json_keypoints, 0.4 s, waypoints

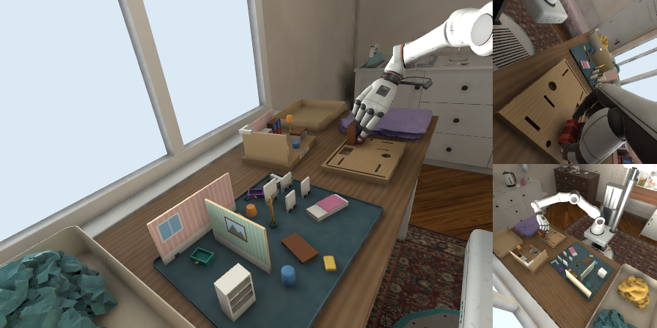R 522 -431 65, 38 -2 -93, 0 100 -2, 34, tips 22 29 176, 22 104 178, 9 64 89, -15 61 80, -31 59 72. Base. Camera 267 529 486, 60 -65 -47, -78 -61 -14
{"arm": {"points": [476.2, -428.7, 175.6, 521.6, -457.9, 65.0, 521.7, -403.7, 64.0], "thumb": [22.3, 28.6, 176.3], "index": [22.0, 104.2, 177.9], "middle": [9.0, 64.2, 89.4], "ring": [-14.6, 61.0, 79.6], "little": [-30.9, 59.0, 72.2]}, "base": [0.0, 0.0, 0.000]}

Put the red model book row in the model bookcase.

{"arm": {"points": [473.4, -428.8, 171.5, 526.4, -450.3, 64.2, 526.5, -411.1, 63.6], "thumb": [23.6, 44.4, 173.4], "index": [23.6, 88.6, 175.0], "middle": [9.1, 64.3, 89.4], "ring": [-14.9, 61.5, 79.0], "little": [-30.2, 58.9, 72.3]}, "base": [0.0, -0.1, 0.000]}
